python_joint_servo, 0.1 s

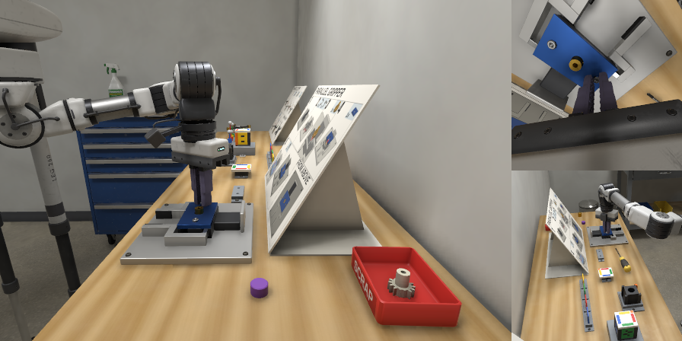R joints -42 97 83 102 81 95 55, 734 -86 852, 0 0 -100, -90 44 0, 10. Torso joints 504. Base. Camera 936 -595 1065, -18 94 -28, 98 18 -1
arm.servo_j([-0.728, 1.698, 1.443, 1.776, 1.419, 1.664, 0.958])
arm.gripper.move(0.010)
torso.move(0.504)
base.move(0.000, 0.000, 0.000)

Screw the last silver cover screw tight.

arm.servo_j([-0.728, 1.666, 1.415, 1.780, 1.444, 1.690, 1.478])
arm.gripper.move(0.000)
